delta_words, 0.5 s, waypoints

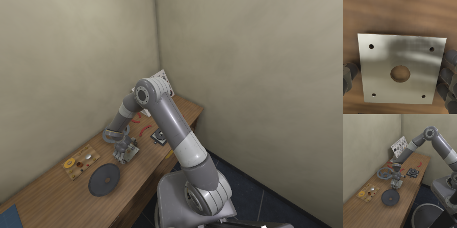R -322 839 359, 0 100 -1, -52 -1 -85, 127, tips 0 -76 176, 30 74 178, 0 74 178, -30 74 179. Base. Camera 864, 0 75 66, 100 0 0

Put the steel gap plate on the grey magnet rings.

R right 0 tipaway 0 close 15t500507500i500493500m500491500r500494500 B500500500
